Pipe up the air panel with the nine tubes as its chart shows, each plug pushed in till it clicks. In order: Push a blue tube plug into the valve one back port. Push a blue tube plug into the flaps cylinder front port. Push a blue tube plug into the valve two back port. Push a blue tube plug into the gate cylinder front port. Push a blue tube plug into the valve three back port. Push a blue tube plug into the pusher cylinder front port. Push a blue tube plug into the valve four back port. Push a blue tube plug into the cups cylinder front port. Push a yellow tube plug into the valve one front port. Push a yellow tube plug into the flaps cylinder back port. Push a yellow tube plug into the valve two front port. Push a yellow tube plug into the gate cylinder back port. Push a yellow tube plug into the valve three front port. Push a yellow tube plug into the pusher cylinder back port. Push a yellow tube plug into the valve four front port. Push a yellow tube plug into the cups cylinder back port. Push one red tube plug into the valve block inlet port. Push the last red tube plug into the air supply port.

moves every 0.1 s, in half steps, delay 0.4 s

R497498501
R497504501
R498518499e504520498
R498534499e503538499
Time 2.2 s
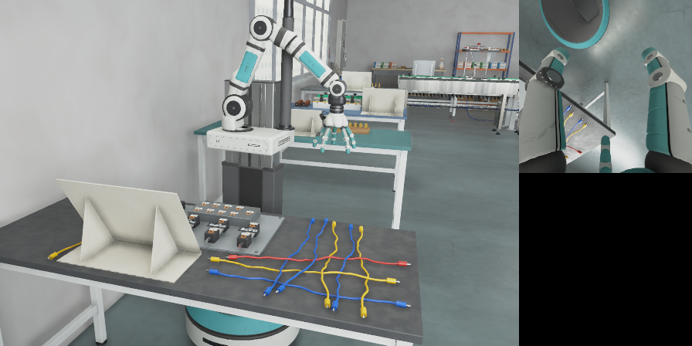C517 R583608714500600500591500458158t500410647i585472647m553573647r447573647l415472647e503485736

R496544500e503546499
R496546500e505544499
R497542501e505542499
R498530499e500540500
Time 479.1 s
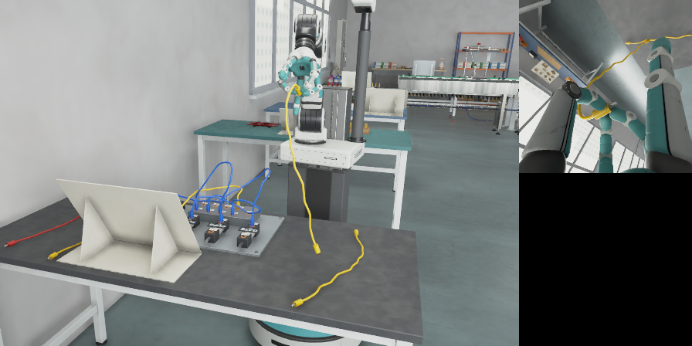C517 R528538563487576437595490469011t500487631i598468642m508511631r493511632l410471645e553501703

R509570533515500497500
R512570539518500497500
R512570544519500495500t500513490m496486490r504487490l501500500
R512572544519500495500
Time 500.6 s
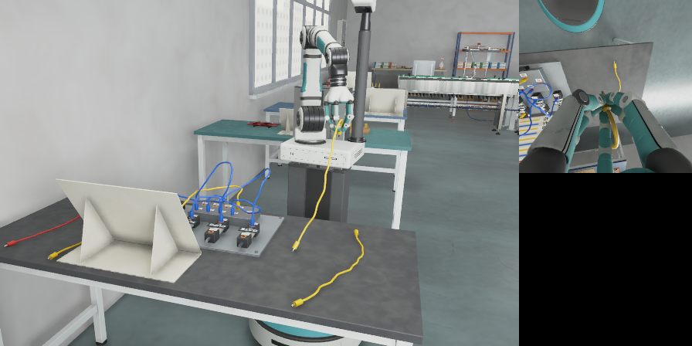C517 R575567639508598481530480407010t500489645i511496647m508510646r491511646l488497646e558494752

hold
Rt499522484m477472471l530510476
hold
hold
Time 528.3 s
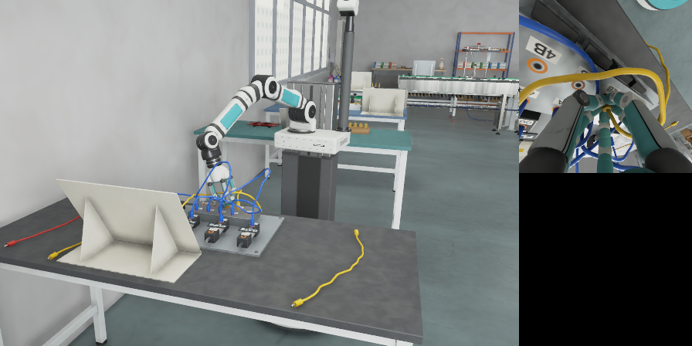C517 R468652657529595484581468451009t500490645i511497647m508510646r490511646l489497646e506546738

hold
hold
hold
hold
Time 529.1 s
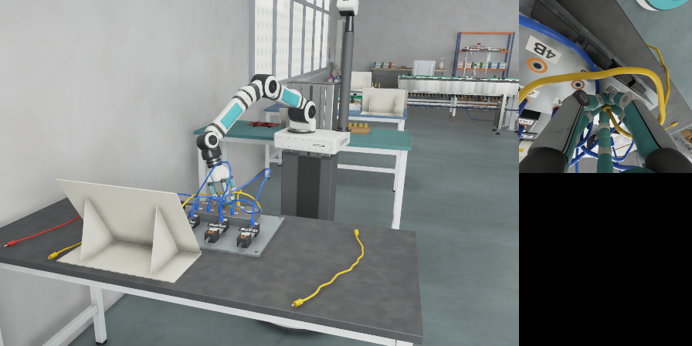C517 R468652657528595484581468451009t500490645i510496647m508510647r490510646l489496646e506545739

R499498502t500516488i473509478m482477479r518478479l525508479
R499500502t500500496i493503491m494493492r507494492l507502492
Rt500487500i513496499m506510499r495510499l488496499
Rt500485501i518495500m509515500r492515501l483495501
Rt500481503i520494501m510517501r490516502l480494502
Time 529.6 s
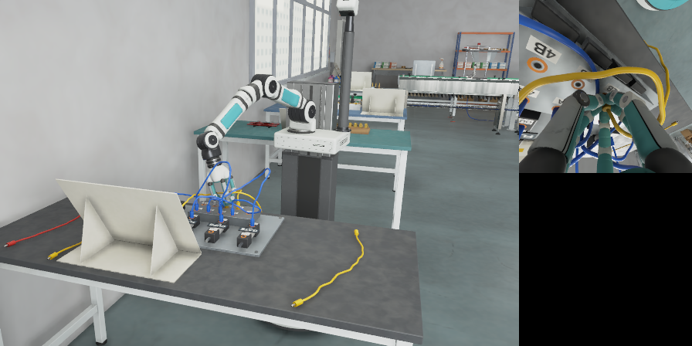C517 R468652657528595484581468451010t500489645i511496647m508510647r490511646l488496646e506545739

R501500503i512496502m507510502r494509502l482495503
R502500501t500489503i504499501m503503501r498503501l484496503
R501494503t500491503m500499501l487498503
R500488504t500494502m499499500r501499500l492499502
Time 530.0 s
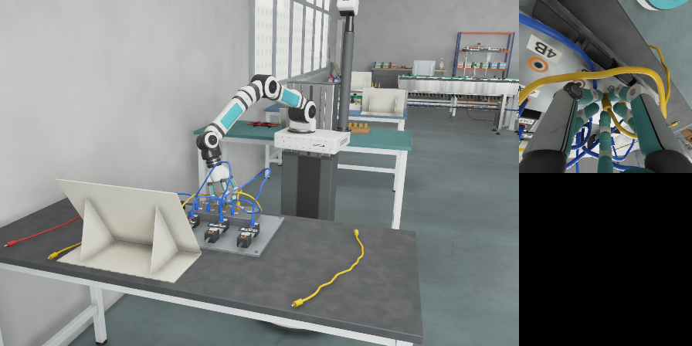C517 R468652657528595484581468451036t500476645i526492646m516522646r484522646l478492644e506546739

R497482505t500504499i495502498m497496498r503495498l504502499
R494476506t500511497i490503496m494492496r506491496l513504497
R484480512t500502500i500499500m500500501r499500500l500500501
R473486519i503499502m502503502l499500502
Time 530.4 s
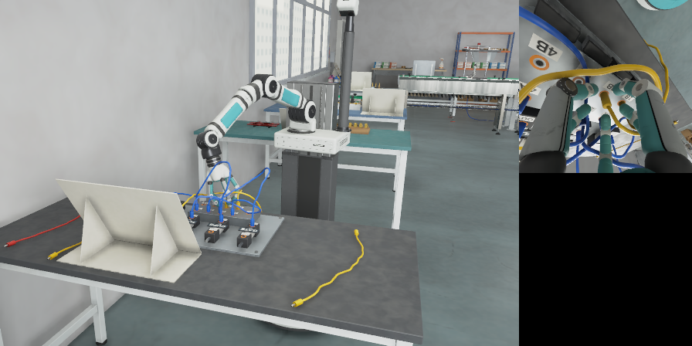C517 R468651657528595484581468451048t500466647i530491647m518525647r482525647l466489646e506545739

R463490524i505498502r496505502l497499502
R461490528r498503501
R468490523r498502501
R478488515
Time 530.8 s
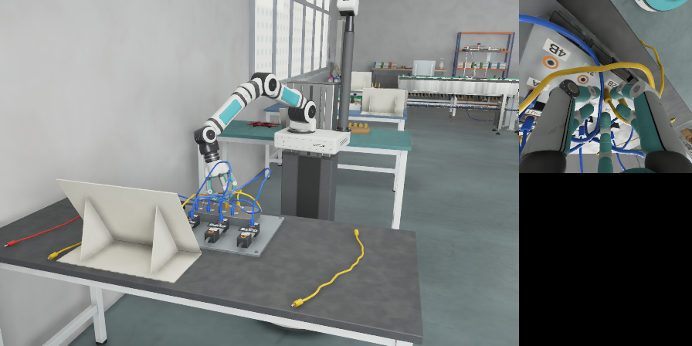C517 R464647659528595484581468451041t500471646i527491646m517524647r484523646l471490646e505544740

R489492507
R498496503r499499500
hold
Rr499498500
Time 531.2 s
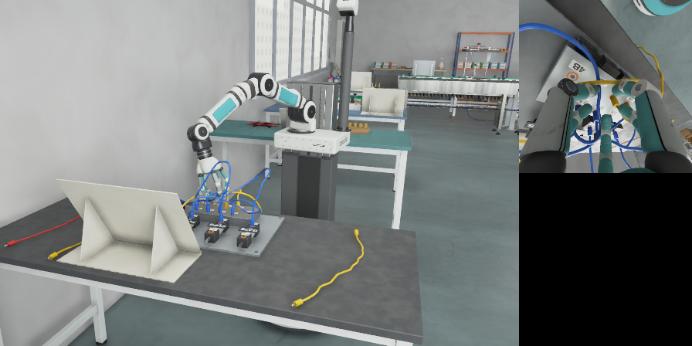C517 R457645664528595484581468451046t500470647i529490646m518525647r482527647l471490647e502544743

R499492502t500502500i499501501m499498500r500497500l502501500
R494468506t500503499i497501499m497496498r502495498l505502498
R488438509t500506498i492503497m494492496r505491496l509503496
R483408513t500501500i499500500m500499500r500498500l501500500
R484394523t500499501m502502501l498499501
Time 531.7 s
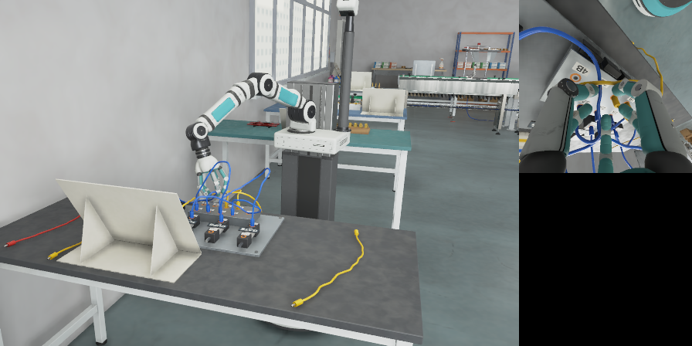C517 R457644664528595484581468451046t500470647i529490646m518525647r482526647l471490647e502544743

R493404552
R505430582m501502501
R518464608
R528494623
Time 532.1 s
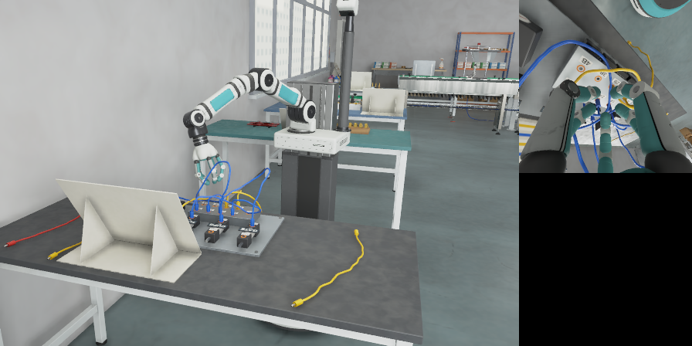C517 R453626667528595484581468451038t500473646i525492646m516521646r484522646l475492646e503536747

R535510634
R538518638
R533546626
R527578604
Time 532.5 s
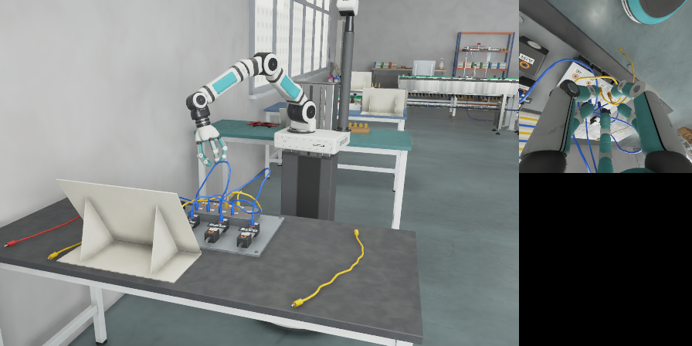C517 R457617688528595484581468451041t500472647i527491647m517523647r483523647l474491646e509518761

R521608570501500498500
R519626543499500497500
R520634521498502496500
R525632508495504493500
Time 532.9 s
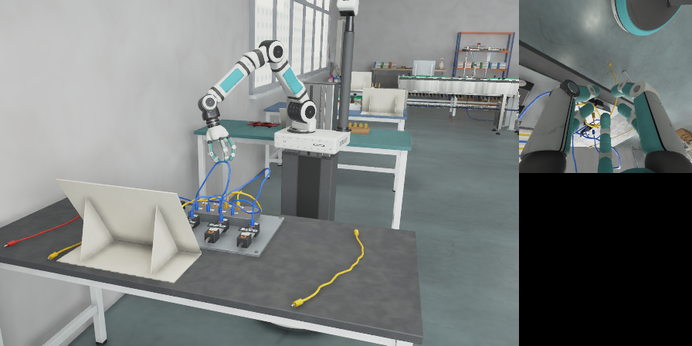C517 R464628715528595484581467451041t500472647i527491647m517523647r483523647l474491646e514509773

R532626498491506488500
R534622490487508486500
R534620485487508486500
R535620483487508486500
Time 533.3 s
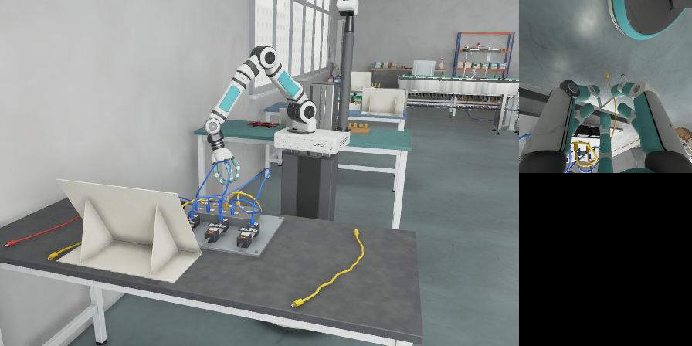C517 R469657721532593481579463451041t500472647i527491647m517523647r483523647l473491646e502520768

R534618481486508485500
R533614482486508485500
R527592486489508487500
R519566490493506492500
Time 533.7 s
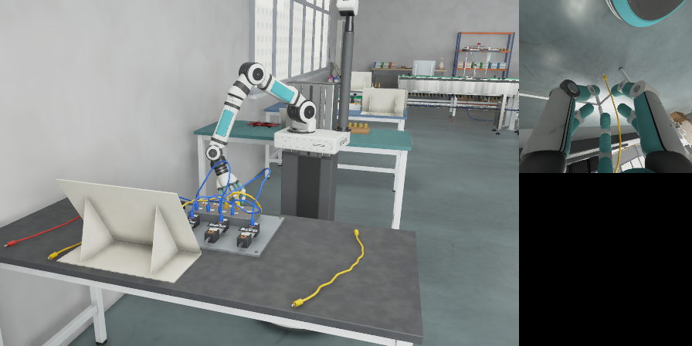C517 R475681718540587473572451450041t500472647i527491647m517523647r483523647l473491646e493534762

R510534494495504497500
R505510499
hold
R500498500500500500500
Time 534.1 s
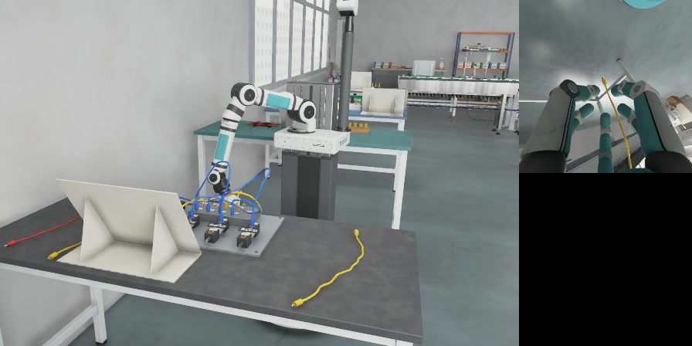C517 R482705714549579463563439451041t500472647i527491647m517523647r483523647l473491646e483560756

R500498500
R503500499
R510512487498500499500
R517528471497500498500
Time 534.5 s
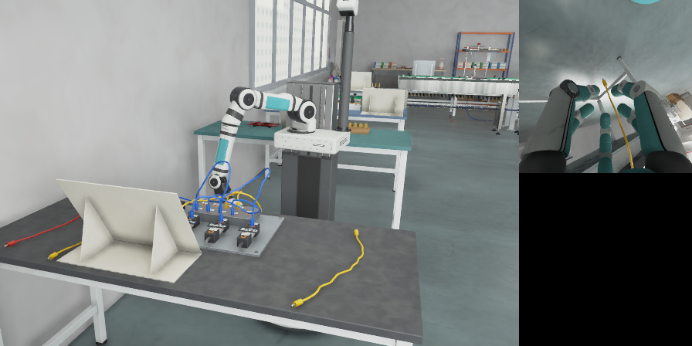C517 R483706713548579462562438451041t500472647i527491647m517523647r483523647l473491646e482561756

R526544455497500498500
R532554445495500497500
R537558441495500497500
R537558441495500497500
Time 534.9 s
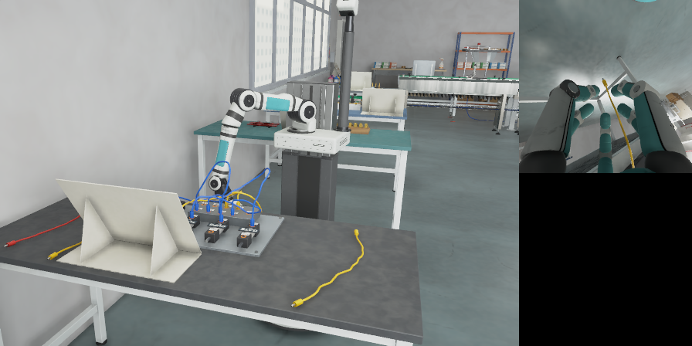C517 R485710710549578461561437452041t500472647i527491647m517523647r483523647l473491646e483565754

R542552444
R547546447497502498500
R546536457
R539524469
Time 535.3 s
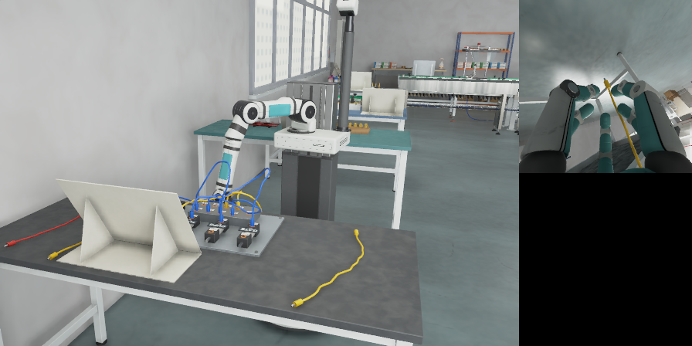C517 R492722697552575459560434455041t500472647i527491647m517523647r483523647l473491646e487580746

R522512483
hold
hold
hold
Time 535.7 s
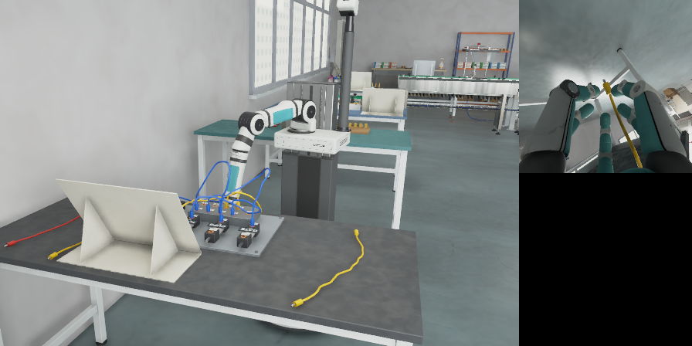C517 R501730688552574458559433455041t500472647i527491647m517523647r483523647l473491646e492588740

R508502493511500509500
R518506485523500516500
R523516484520500514500
R523526488510500506500
R518528489
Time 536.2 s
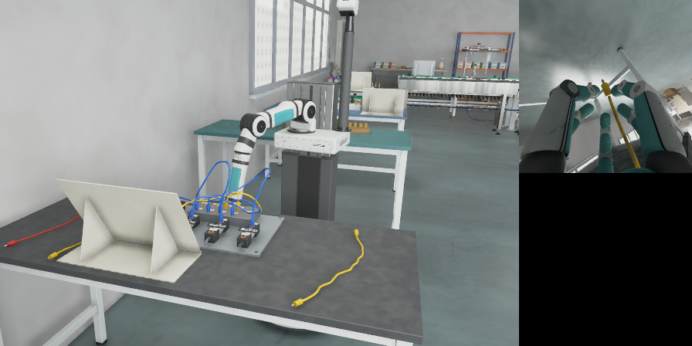C517 R503732686551575459559434454041t500472647i527491647m517523647r483523647l473491646e496588737

R514524492
R509514496
hold
hold
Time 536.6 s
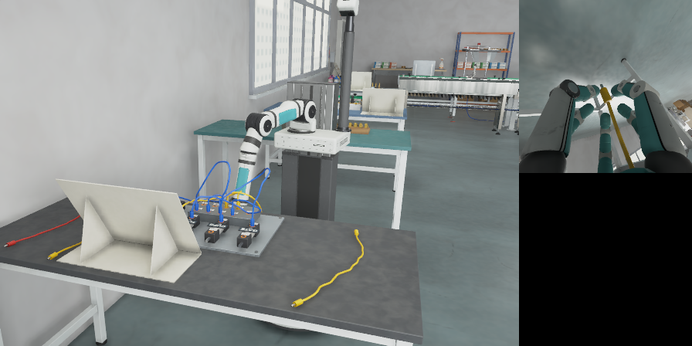C517 R507736683546583468564445447041t500472647i527491647m517523647r483523647l474491646e502590732

hold
hold
hold
hold
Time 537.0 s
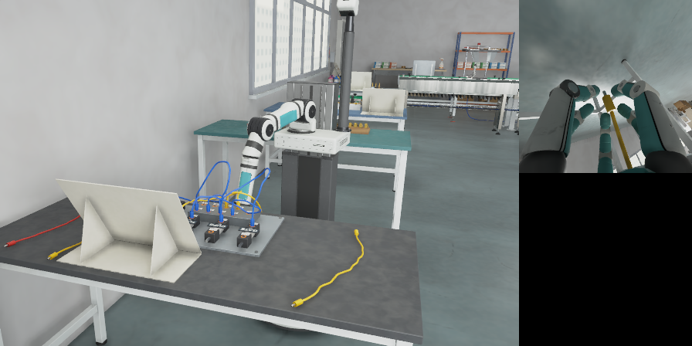C517 R509739682545583468564445447041t500472647i527491647m517523647r483523647l474491646e503592732

hold
hold
hold
hold
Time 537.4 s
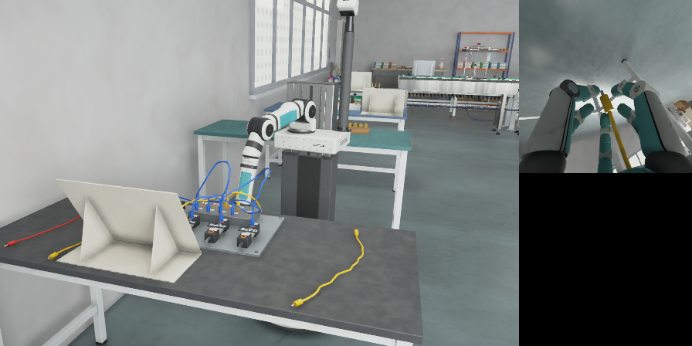C517 R509739682545583468564445447041t500472647i527491647m517523647r483523647l474491646e503592732

hold
hold
hold
hold
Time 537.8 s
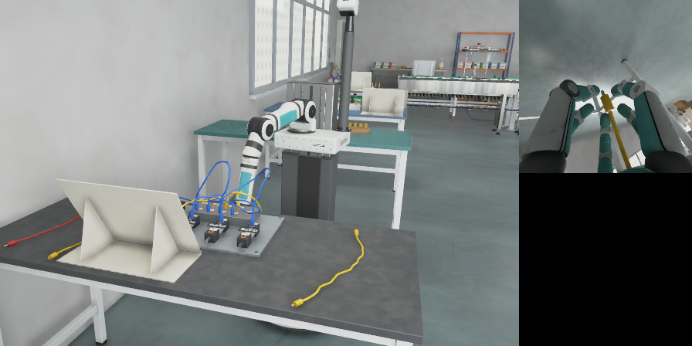C517 R509739682545583468564445447041t500472647i527491647m517523647r483523647l474491646e503592732

hold
hold
R504500498
R506500497
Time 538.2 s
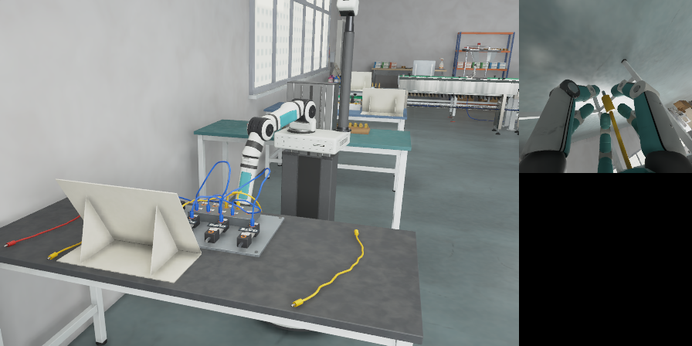C517 R509739682545583468564445447041t500472647i527491647m517523647r483523647l474491646e503592732

R505500499
hold
hold
hold
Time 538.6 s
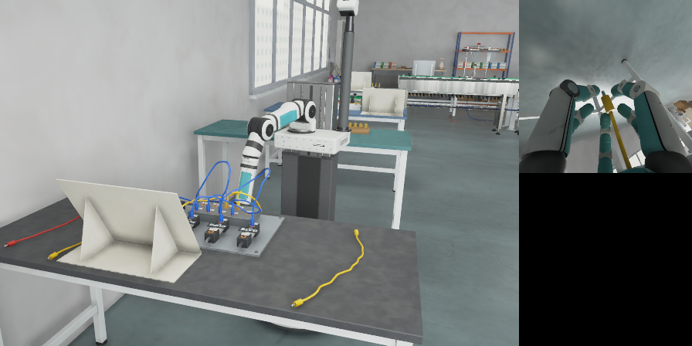C517 R509739682546583468564445447041t500472647i527491647m517523647r483523647l474491646e503592732

hold
Rt500503500i498501500m499498500r502498500l501501501
Rt500505500i495502500m497496500r503496500l504501501
Rt500505500m497496500r503496500
